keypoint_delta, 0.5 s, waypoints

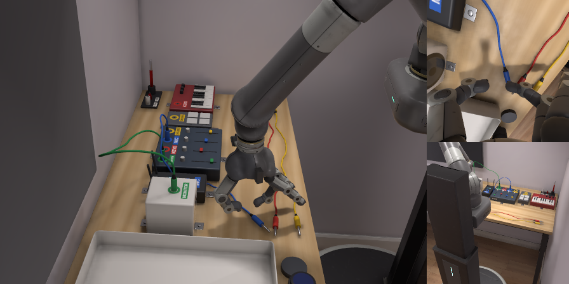R 112 711 834, 5 100 1, 96 -5 28, 30, tips 0 -29 158, 30 124 157, 0 25 159, -30 124 157. Base. Camera 1564, 2 54 84, 100 -4 0

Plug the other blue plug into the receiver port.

R516502503518499499484499510t500505498i500499501m500495499r500499502 B500500500
